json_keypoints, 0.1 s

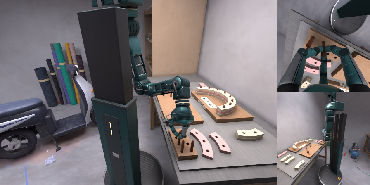R -104 -367 104, 0 0 -100, 88 47 0, 6, tips 0 -11 151, 10 6 151, -10 6 151. Base. Camera -622 -445 573, 79 44 -43, 47 -88 -5
{"arm": {"points": [-104.1, -367.3, 224.0, -115.2, -372.9, 103.9, -92.4, -360.6, 104.0], "thumb": [0.0, -10.6, 151.2], "index": [10.2, 5.9, 151.3], "middle": [-9.8, 5.6, 151.4]}, "base": [0.0, 0.0, 0.000]}

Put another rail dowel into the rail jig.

{"arm": {"points": [-95.1, -366.7, 256.1, -106.2, -373.1, 136.1, -83.7, -360.3, 136.1], "thumb": [0.0, 6.4, 141.2], "index": [-11.8, -7.1, 135.3], "middle": [12.2, -7.4, 135.4]}, "base": [-0.1, 0.0, 0.000]}
